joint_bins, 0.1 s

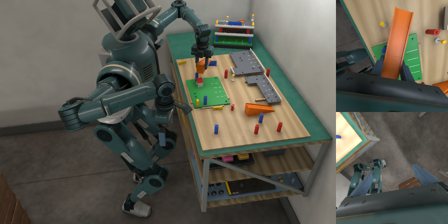R joints 26 108 -6 125 -64 98 -149, 287 -385 257, 0 0 -100, 0 -100 0, 110. L joints 97 73 -95 132 -87 90 -42, 329 274 123, -1 0 -100, 98 -18 -1, 39. Torso joints 346. Base. Camera 506 -1180 1071, -19 73 -66, 97 22 -4

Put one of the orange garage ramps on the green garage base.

127 128 129 128 129 128 128 255 132 109 127 128 134 126 169 69 127 128 128 128
